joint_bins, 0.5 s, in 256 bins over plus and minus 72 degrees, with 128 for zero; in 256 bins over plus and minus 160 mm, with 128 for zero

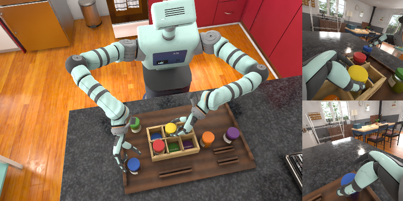R joints 123 77 -105 100 -141 48 -53, 705 -236 117, 55 56 -62, 71 -70 0, 48, tips 13 -2 105, 13 80 106, 5 37 62. L joints 98 53 -68 102 -116 37 -99, 579 -57 98, -15 -81 -56, -98 19 0, 29, tips 12 -9 105, 12 -65 105, 5 -38 53. Torso joints 143. Base. Camera 928 -144 856, -56 1 -83, 10 99 -5

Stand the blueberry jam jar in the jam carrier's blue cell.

127 128 128 128 126 128 129 150 128 130 128 128 126 128 128 128 128 127 128 128 128 127 127 129 45 128 131 128 127 125 129 128 128 128 128 128 128 128
